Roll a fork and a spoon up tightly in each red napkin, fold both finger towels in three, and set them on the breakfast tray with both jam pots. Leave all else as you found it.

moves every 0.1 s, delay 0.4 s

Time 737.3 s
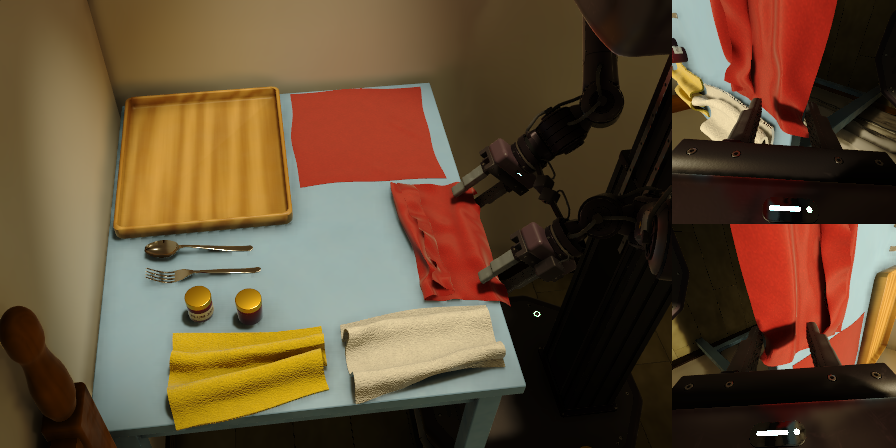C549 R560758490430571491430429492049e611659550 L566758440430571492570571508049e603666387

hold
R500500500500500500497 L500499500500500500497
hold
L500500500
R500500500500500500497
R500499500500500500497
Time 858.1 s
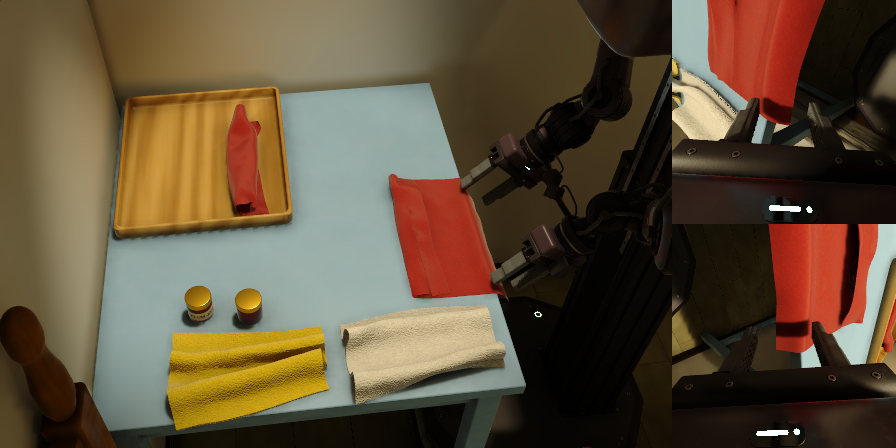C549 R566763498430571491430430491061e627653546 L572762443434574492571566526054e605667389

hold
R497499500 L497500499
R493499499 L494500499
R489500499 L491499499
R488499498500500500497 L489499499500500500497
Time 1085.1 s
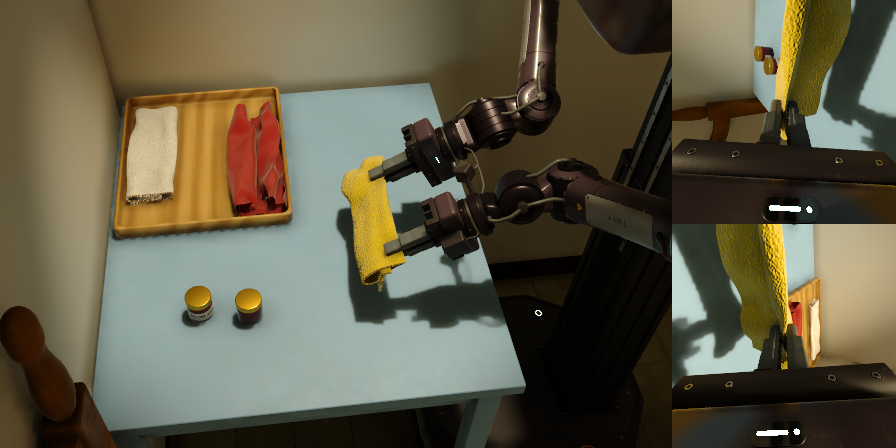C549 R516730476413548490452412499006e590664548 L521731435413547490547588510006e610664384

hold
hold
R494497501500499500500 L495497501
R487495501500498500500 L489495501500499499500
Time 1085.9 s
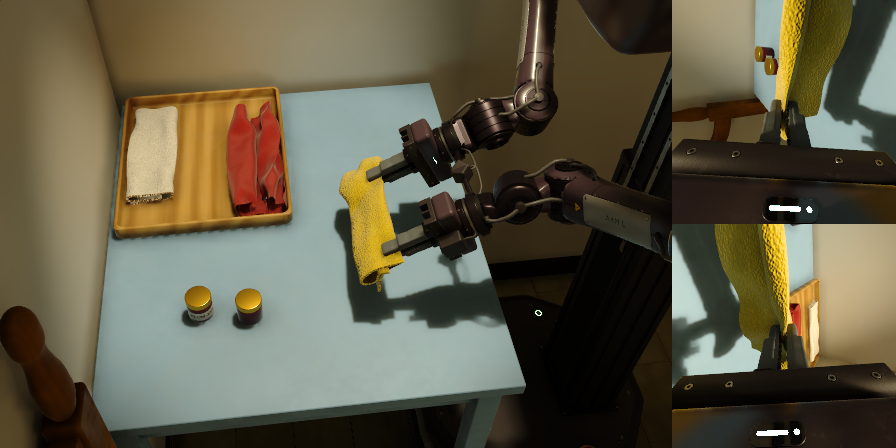C549 R514730476413547489453412498006e589664548 L519730435412547489546588509006e609664384

R471489501500496499500 L477489502501496499500
R472489501501496498500 L477490502500496498500
R472489501501495498500 L476489502500496498500e482503512
R471490501500495499500 L477489503501496499500e482502512
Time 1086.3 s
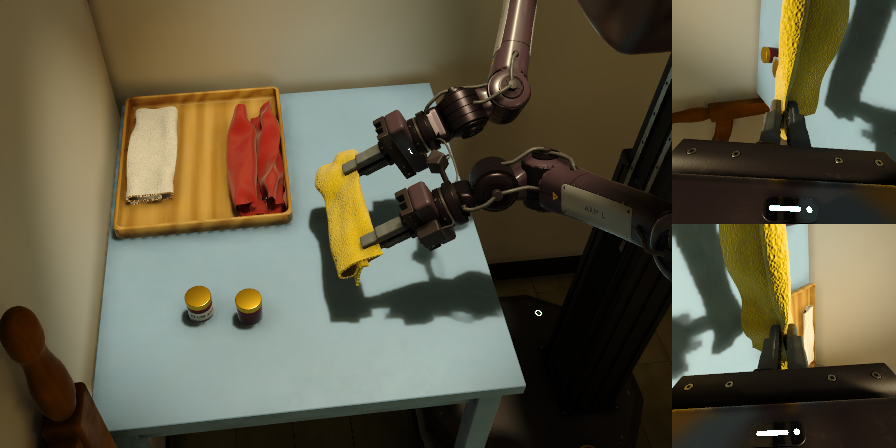C549 R503727476414549485451413495006e583662552 L510727436414549485548587512006e605666387

R471490501500496499500 L477490503501495499500e483502514
R471490502501496499500 L477490503500495499500
R472489502501495498500 L477489503500496499500
R472489501500495498500 L477489502501496498500
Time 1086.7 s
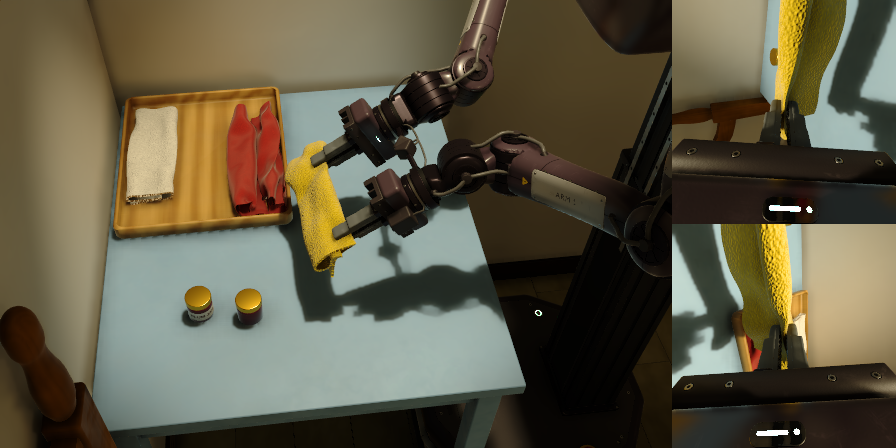C549 R490723477416551480449414491006e576659556 L499723437416551480549586515006e599667392

R472489500500496499500 L477490502501496498500
R471490501501496499500 L478490502500496499500
R472490501501496498500 L478490502500496499500
R474490501500496498500 L479490502501496499500
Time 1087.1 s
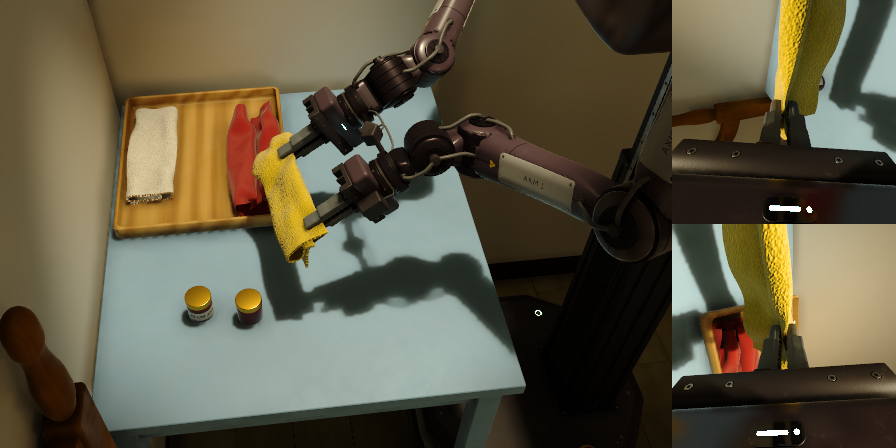C549 R477718478419553475448415488006e569656558 L489718439419553475549585519006e592668399

R479491500500497499500 L483491501501497499500
R485493500501497500500 L489493501500498499500
R493496500 L495496499
R499498500500500500500
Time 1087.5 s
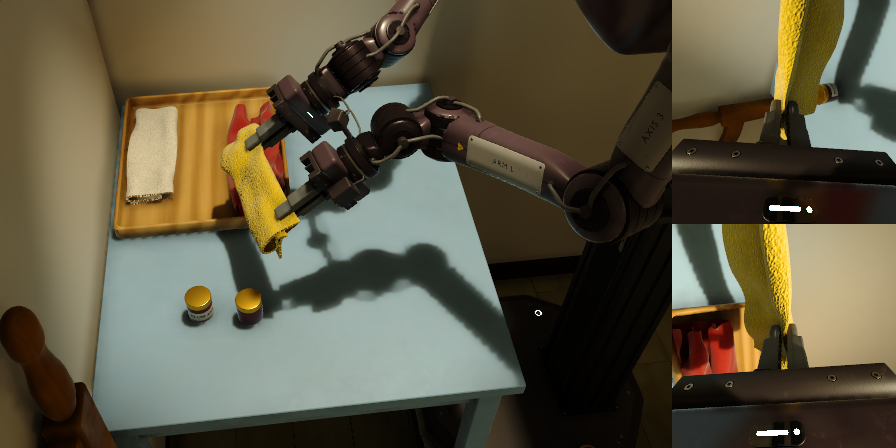C549 R463714478422555470447416484006e562654558 L478714440422555470550584522006e584667405

hold
hold
hold
hold
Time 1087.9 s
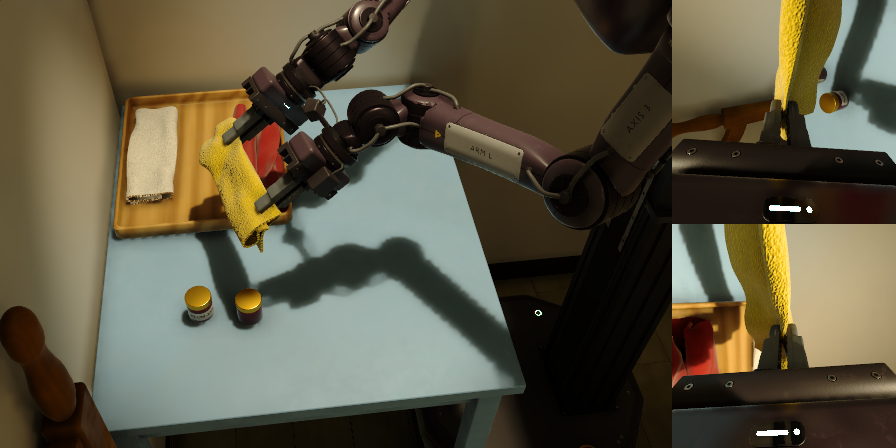C549 R456712478424556468447417482006e559652558 L472712441424556468551583524006e579666409

R501499499e502503496
Re510510491
Re517515486
Re519517483
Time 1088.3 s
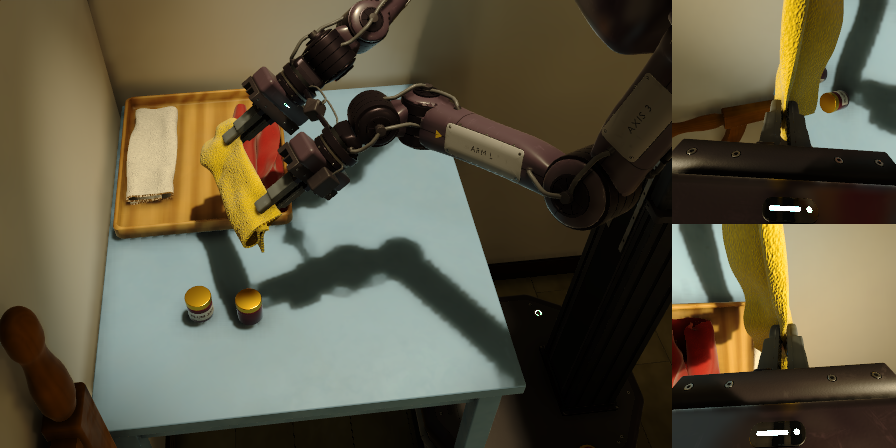C549 R456712478424556468447417482006e559653558 L472712441423556468550583524006e579666409

Re519516481
Re518515479
Re518514476
Re518513474
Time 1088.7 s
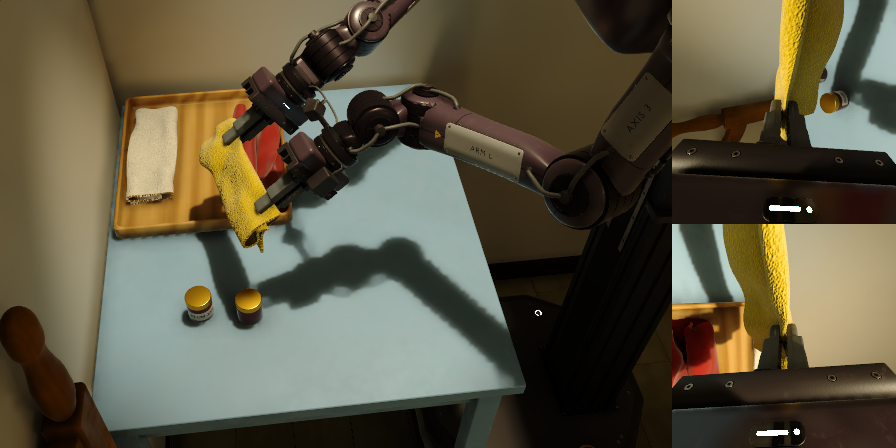C549 R456712478424556468447417482006e563656555 L472712441423556468550583524006e579666409

Re515511475
Re508507483
hold
hold
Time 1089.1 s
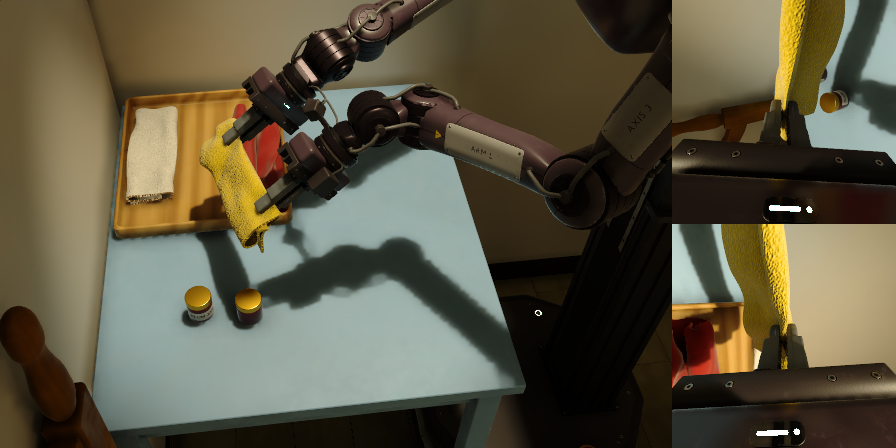C549 R456712478424556468447417482006e572663546 L472712441423556468550583524006e579666409

hold
B501498500
B507490500
B515478500
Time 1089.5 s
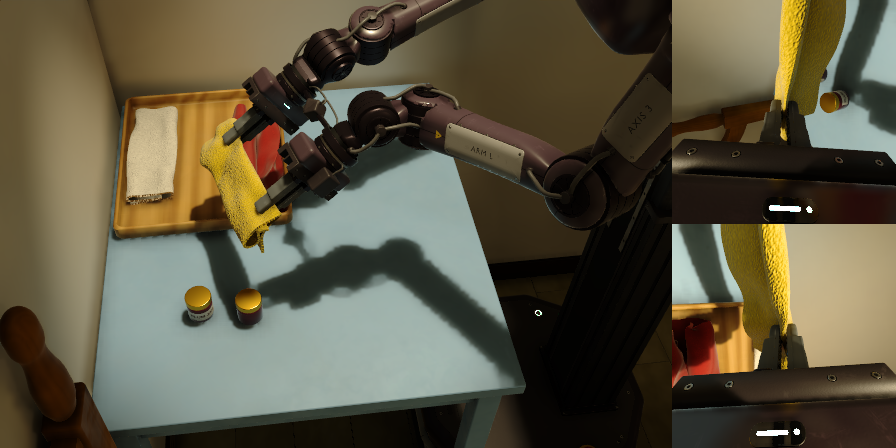C549 R456712478424556468447417482006e577666539 L472712441423556468550583524006e579666409

L499500502500499500500 B521468500
B522466500
B518472500
B510486500
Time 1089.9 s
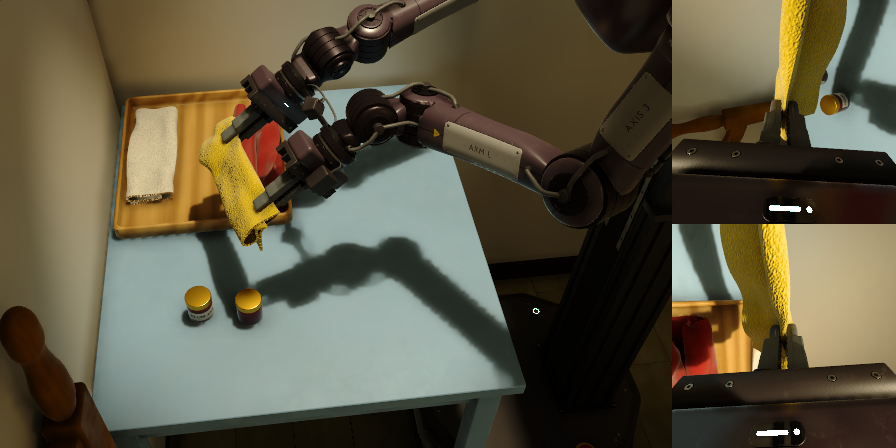C549 R456712479423556468447417482006e576666541 L471712441423556468550583524006e578666411

B507497492
B513503477
B524503460
L495502503500500499500 B534501447
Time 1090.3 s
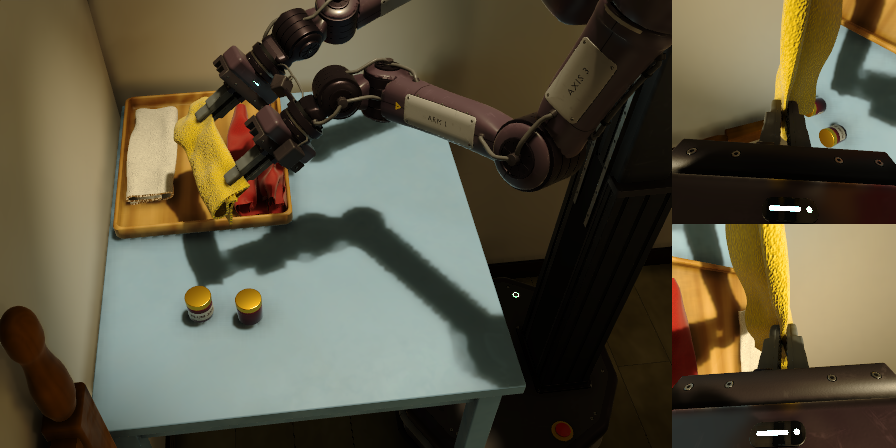C549 R443713493424556467447417483006e565666553 L459712456424556467551583524006e567666424

B540500440
B540499440
B535499447
B525500460
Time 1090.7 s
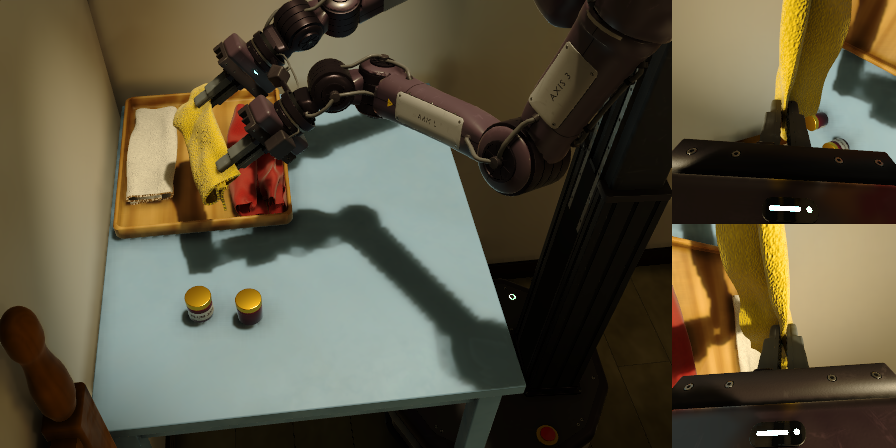C549 R440711503421555475446417486006e564666554 L453711464421555475551583521006e558666424

B513501478
hold
hold
hold
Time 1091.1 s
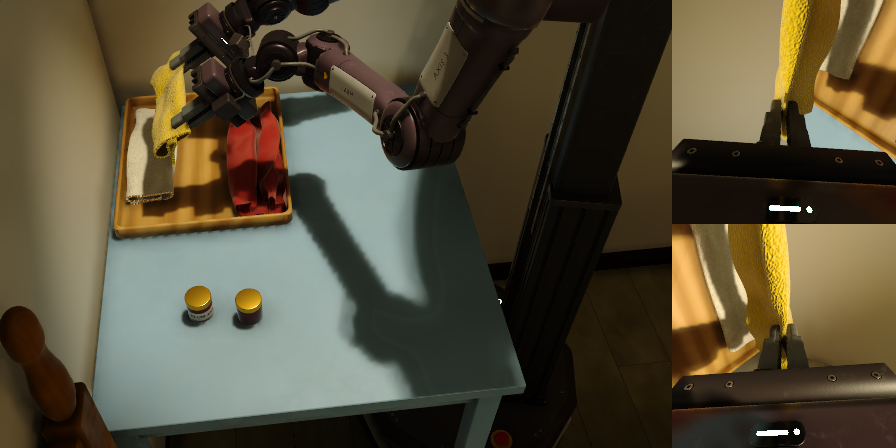C549 R427713529418556487444417495006e560666559 L433713489419557487555582512006e532666433

L497501500
hold
hold
hold
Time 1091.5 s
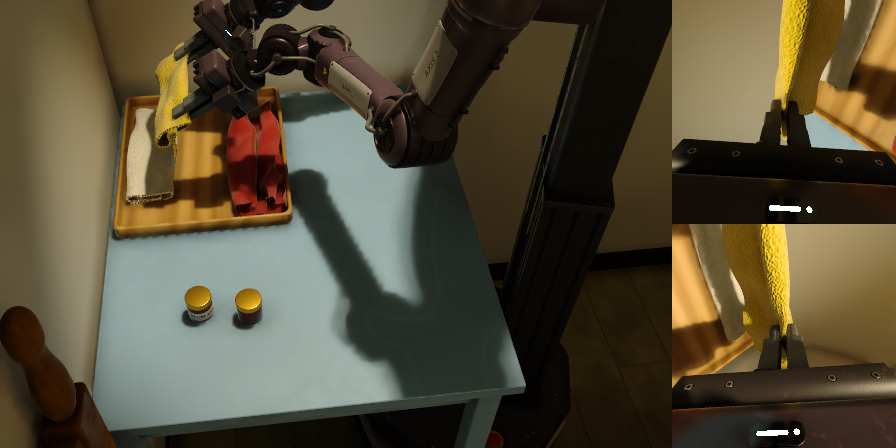C549 R429711534417556490444417497006e561666560 L433711494418556490555583510006e527666434

hold
hold
hold
hold
